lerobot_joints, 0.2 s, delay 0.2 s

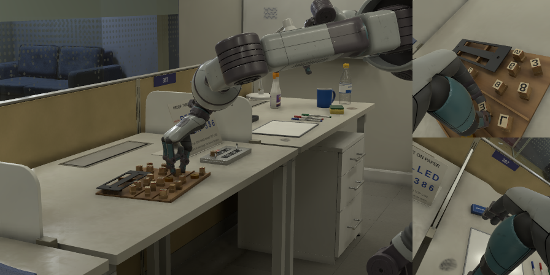R joints 77 55 -34 129 52 -97 51, 647 -249 288, 0 0 -100, 100 0 0, 119, tips 21 -14 152, 30 130 154, 6 130 155. L joints 105 63 -100 109 46 -93 127, 670 444 35, 1 0 -100, -27 -96 0, 3, tips 21 -40 153, 24 -73 155, 9 -53 85. Torso joints 419. Base. Camera -602 2032 555, 58 -79 -20, -81 -59 0
{"right_j1.pos": 77.3, "right_j2.pos": 55.3, "right_j3.pos": -34.4, "right_j4.pos": 129.1, "right_j5.pos": 51.7, "right_j6.pos": -97.4, "right_j7.pos": 50.8, "right_grip.pos": 100, "right_thumb_x.pos": 21.3, "right_thumb_y.pos": -13.6, "right_thumb_z.pos": 151.9, "right_index_x.pos": 30.0, "right_index_y.pos": 129.6, "right_index_z.pos": 153.6, "right_middle_x.pos": 5.7, "right_middle_y.pos": 130.3, "right_middle_z.pos": 154.5, "left_j1.pos": 105.2, "left_j2.pos": 63.5, "left_j3.pos": -100.0, "left_j4.pos": 108.9, "left_j5.pos": 45.6, "left_j6.pos": -92.7, "left_j7.pos": 126.9, "left_grip.pos": 2, "left_thumb_x.pos": 21.1, "left_thumb_y.pos": -40.2, "left_thumb_z.pos": 152.8, "left_index_x.pos": 23.9, "left_index_y.pos": -72.9, "left_index_z.pos": 155.1, "left_middle_x.pos": 8.9, "left_middle_y.pos": -53.4, "left_middle_z.pos": 84.5, "t1.pos": 419.1, "forward.pos": 0.0, "left.pos": 0.0, "turn_left.pos": 0.0}

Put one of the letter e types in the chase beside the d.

{"right_j1.pos": 77.2, "right_j2.pos": 55.3, "right_j3.pos": -34.4, "right_j4.pos": 129.1, "right_j5.pos": 51.7, "right_j6.pos": -97.3, "right_j7.pos": 50.8, "right_grip.pos": 100, "right_thumb_x.pos": 21.2, "right_thumb_y.pos": -13.5, "right_thumb_z.pos": 151.9, "right_index_x.pos": 30.0, "right_index_y.pos": 129.5, "right_index_z.pos": 153.6, "right_middle_x.pos": 5.7, "right_middle_y.pos": 130.2, "right_middle_z.pos": 154.5, "left_j1.pos": 106.2, "left_j2.pos": 63.7, "left_j3.pos": -100.4, "left_j4.pos": 109.4, "left_j5.pos": 46.1, "left_j6.pos": -93.1, "left_j7.pos": 126.7, "left_grip.pos": 0, "left_thumb_x.pos": 22.4, "left_thumb_y.pos": -53.0, "left_thumb_z.pos": 148.5, "left_index_x.pos": 26.0, "left_index_y.pos": -59.2, "left_index_z.pos": 150.7, "left_middle_x.pos": 8.9, "left_middle_y.pos": -53.4, "left_middle_z.pos": 80.5, "t1.pos": 419.7, "forward.pos": 0.0, "left.pos": 0.1, "turn_left.pos": 0.0}
